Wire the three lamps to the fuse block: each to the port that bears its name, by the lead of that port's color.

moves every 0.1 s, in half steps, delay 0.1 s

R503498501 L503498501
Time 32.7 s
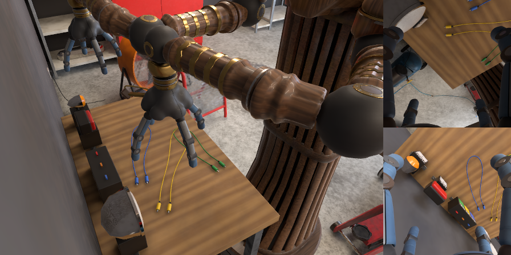C540 R399635521500600500559500419196t500390679i609500679m500609679r391500679e471580448 L484639403500600500441500581195t500610679i610500679m500390679r390500679e562568334

Rt500506500i494500500m500494500r506500500 L514498492500498500500
Rt500512500i489500500m500489500r511500500 L532498479500496500500
Rt500511500i489500500m500489500r511500500 L554498461500492500500
Rt500508500i489500500m500489500r511500500 L570498449500488500500
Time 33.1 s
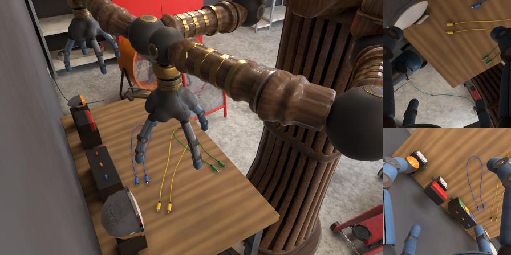C540 R398635521500600500559500419182t500400679i601500679m500601679r399500679e471580448 L488639400500600500440500580195t500610679i610500679m500390679r390500679e565568332

Rt500505500i489500500m500489500r511500500 L581500441500486500500
Rt500505500i489500500m500489500r511500500 L585500436500486500500
Rt500506500i489500500m500489500r511500500 L587500435502486499500
Rt500507500i489500500m500489500r511500500 L586498438501486497500
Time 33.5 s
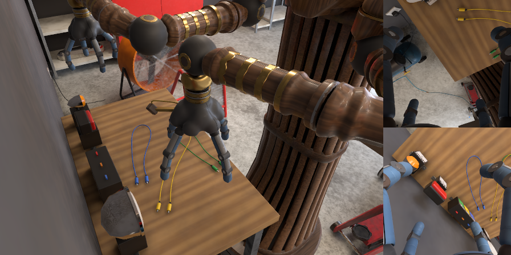C540 R399634520500600500559500419160t500408679i587500679m500587679r413500679e471580448 L505639386499600500432500573195t500610679i610500679m500390679r390500679e585567323

Rt500508500i489500500m500489500r511500500 L586498438499486498500
Rt500508500i489500500m500489500r511500500 L585498436499486498500
Rt500509500i489500500m500489500r511500500 L585500436499486498500e609510484
Rt500509500i489500500m500489500r511500500 L586500438499484498500e608516490
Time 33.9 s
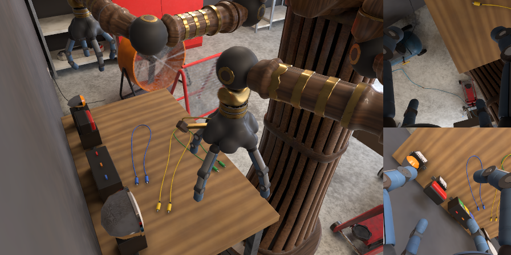C540 R399634520500600500559500419137t500418679i574500679m500574679r426500679e471580448 L524639372499600500424500565195t500610679i610500679m500390679r390500679e609567317

Rt500509500i488500500m500488500r512500500 L586500438499484498500e612510497
Rt500509500i488500500m500488500r512500500 L585498436501486497500
Rt500510500i488500500m500488500r512500500 L585498439501486497500
Rt500511500i487500500m500487500r513500500 L585498439499486498500
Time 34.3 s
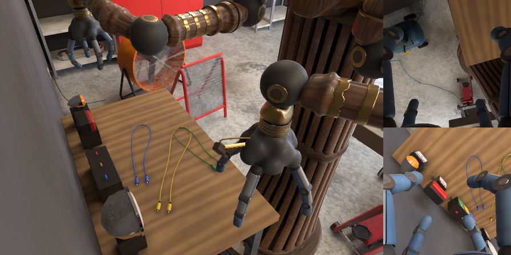C540 R399634520500600500559500419111t500429679i560500679m500560679r440500679e471580448 L542639358500600501417499556195t500610679i610500679m500390679r390500679e636570317

Rt500512500i487500500m500487500r513500500 L581500441499486498500
Rt500513500i487500500m500487500r513500500 L579498444499486498500
Rt500513500i487500500m500487500r513500500 L566498454499488498500
Rt500513499i487500499m500487499r513500499 L550498466499492498500
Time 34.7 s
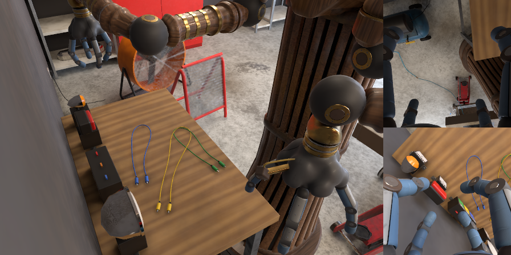C540 R399634520500600500559500419080t500445679i545500679m500545679r455500679e471580448 L560639345500600500412500547195t500610679i610500679m500390679r390500679e660571322

Rt500513499i486500499m500486499r514500499 L528498481499496498500
Rt500513500i487500500m500487500r513500500 L510498494
Rt500512500i488500500m500488500r512500500
Rt500512500i495500500m500495500r505500500
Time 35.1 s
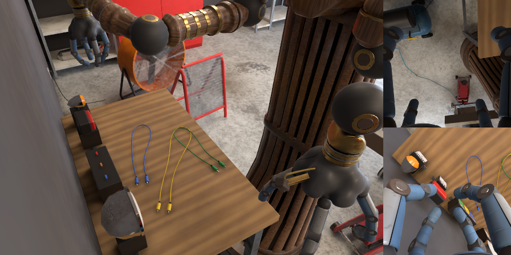C540 R399634520500600500559500419048t500462679i529500679m500529679r471500679e471580448 L565639341500600500411500545195t500610679i610500679m500390679r390500679e668572326

Rt500512500i494500500m500494500r506500500
Rt500512500i496500500m500496500r504500500
Rt500504498i490500496m500490496r510500496
R503498505t500501499i498500499m500498499r502500499 L501496506
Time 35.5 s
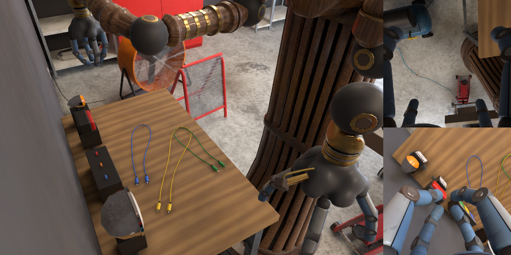C540 R399634520500600500559500419026t500477679i522500679m500522679r478500679e471580448 L565639341501600500411500545195t500610679i610500679m500390679r390500679e668571326

Rt500505498i493500497m500493497r507500497
Rt500517492i480500488m500480488r520500488
Rt500527484i465500474m500465474r535500474
Rt500496503i508500504m500508504r492500504
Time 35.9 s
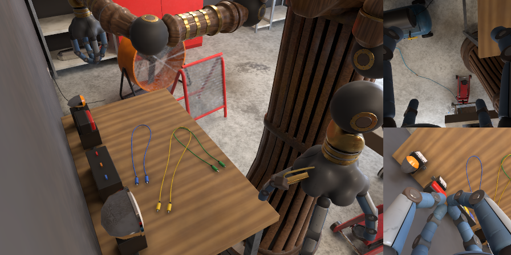C540 R399634520500600500559500419004t500486674i510499673m500510673r490499673e471580448 L565639341501600500411500545195t500610679i610500679m500390679r390500679e668571326

Rt500492504i507501504m500507504r493501504
Rt500491504i510500505m501509505r490500505
R502500503503500501500t500497502i507500503m500506503r493500503
R505502501505502501500e510502489
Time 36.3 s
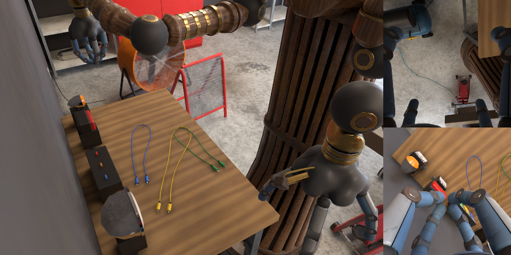C540 R399634520500600501559500419019t500479677i517499677m500517677r483499677e471580448 L565639341501600500411500545195t500610679i610500679m500390679r390500679e668571326

R506502499507504500500e516500484
R508502498510504501500
R510502497513504502500e524508477
R511502496515504503500e531506470
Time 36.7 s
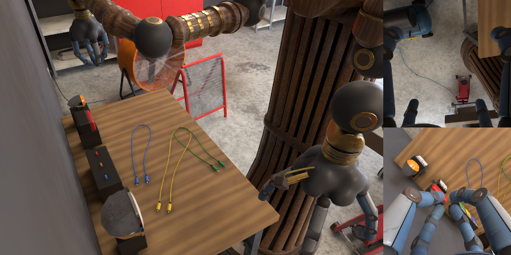C540 R400635520499600507557506418021t500479678i521499678m500520679r479499678e474580445 L565639341501600500411500545195t500610679i610500679m500390679r390500679e668571326

R514500492518506503500e536504467
R515498494521506504500e541508464
R517498493524504505500e544508465
R517494493525504506500e553508460
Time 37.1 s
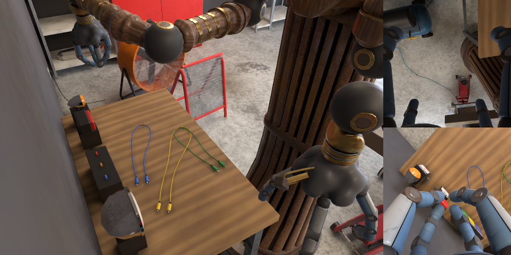C540 R403634518497598521553520417021t500479678i521499678m500520679r479499678e482581438 L565639341501600500411500545195t500610679i610500679m500390679r390500679e668571326

R518490492526506508500e556508460
R516484491528504512500e562508459
R517484490529502513500e566512459
R518478487530502515500e572512460 Le495508496
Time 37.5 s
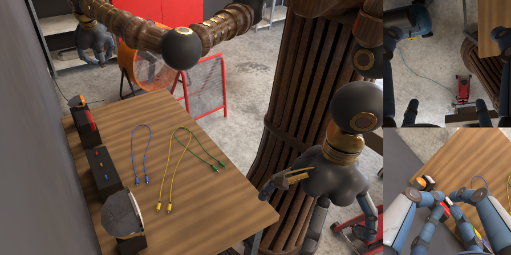C540 R406632516490591540548539422021t500479678i521499678m500520679r479499678e494582429 L565639341501600500411500545195t500610679i610500679m500390679r390500679e668571326

R517474485530500515500e577510461
R518470483529498518500e579514465
R514460480528496520500e582512466
R516460479529496522500e584516469
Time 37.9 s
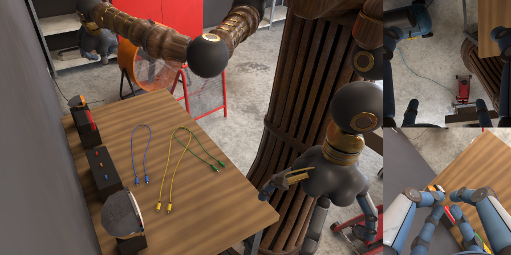C540 R410625513479578558542561433021t500479678i521499678m500520679r479499678e511583421 L565639341500600500411500545195t500610679i610500679m500390679r390500679e668572326

R514458476528494523500e586516473
R513458471526490524500e585518478
R513450467524488525500e587514481
R513450462521488525500e586514484
